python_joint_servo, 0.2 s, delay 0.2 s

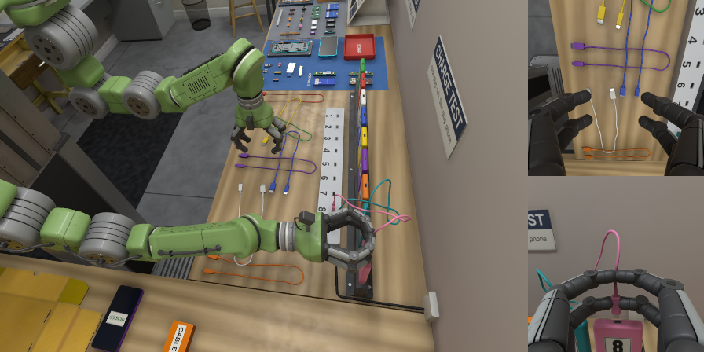R joints -8 8 34 55 134 8 -49, 800 -119 209, 100 5 4, 5 -100 0, 0, tips 19 -6 131, 18 6 132, -18 10 129, -18 -12 129. L joints -6 -7 89 35 111 158 -64, 521 156 157, 0 0 -100, 100 -1 0, 63, tips 18 39 141, 18 -40 141, -18 -40 142, -18 40 142. Torso joints 675. Base. Camera 712 -395 756, -21 58 -78, 98 17 -14
right.servo_j([-0.138, 0.142, 0.600, 0.960, 2.339, 0.139, -0.849])
right.gripper.move(0.000)
right.move_thumb(0.019, -0.006, 0.131)
right.move_index(0.018, 0.006, 0.132)
right.move_middle(-0.018, 0.010, 0.129)
right.move_ring(-0.018, -0.012, 0.129)
left.servo_j([-0.097, -0.123, 1.545, 0.615, 1.932, 2.764, -1.120])
left.gripper.move(0.063)
left.move_thumb(0.018, 0.039, 0.141)
left.move_index(0.018, -0.040, 0.141)
left.move_middle(-0.018, -0.040, 0.142)
left.move_ring(-0.018, 0.040, 0.142)
torso.move(0.675)
base.move(0.000, 0.000, 0.000)

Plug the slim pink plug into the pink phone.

right.servo_j([-0.107, 0.076, 0.777, 0.778, 2.442, -0.009, -0.868])
right.move_thumb(0.018, 0.017, 0.111)
right.move_index(0.018, -0.028, 0.098)
right.move_middle(-0.018, -0.021, 0.103)
right.move_ring(-0.018, 0.020, 0.103)
left.gripper.move(0.064)
left.move_thumb(0.018, 0.040, 0.141)
left.move_middle(-0.018, -0.041, 0.141)
left.move_ring(-0.018, 0.041, 0.141)
